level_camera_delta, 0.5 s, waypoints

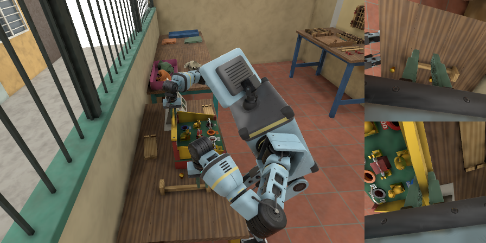R -120 789 1170, -1 100 1, -100 -1 -2, 12. L 23 764 602, 0 100 0, -100 0 -3, 22. Base. Camera 1065, -5 58 81, 100 8 0

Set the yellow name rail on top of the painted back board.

R500512500500500500488 L500500500 B500500500
